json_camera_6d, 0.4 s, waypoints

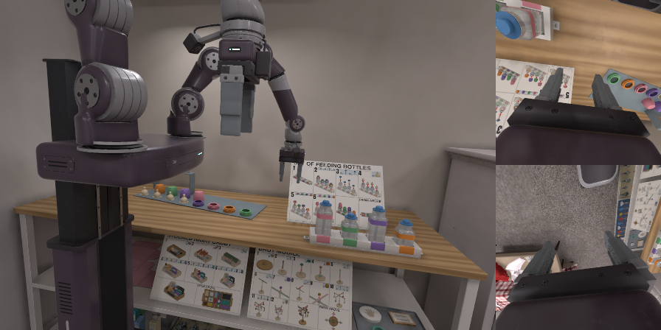R -16 -63 438, -5 98 17, 18 -16 97, 94. L 168 55 1075, -5 96 27, -98 -10 18, 56. Base. Camera 455, 5 -98 -17
{"right": {"position": [-0.016, -0.063, 0.438], "rotation": [-0.983, -0.084, 0.164, 0.175, -0.162, 0.971], "gripper": 0.094}, "left": {"position": [0.168, 0.055, 1.075], "rotation": [-0.202, 0.259, -0.944, -0.978, -0.099, 0.183], "gripper": 0.056}, "base": [0.000, 0.000, 0.000]}

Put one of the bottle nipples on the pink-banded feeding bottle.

{"right": {"position": [-0.016, -0.063, 0.439], "rotation": [-0.983, -0.083, 0.164, 0.175, -0.161, 0.971], "gripper": 0.094}, "left": {"position": [0.037, 0.032, 1.146], "rotation": [-0.207, 0.228, -0.951, -0.975, -0.133, 0.180], "gripper": 0.056}, "base": [0.000, 0.000, 0.000]}
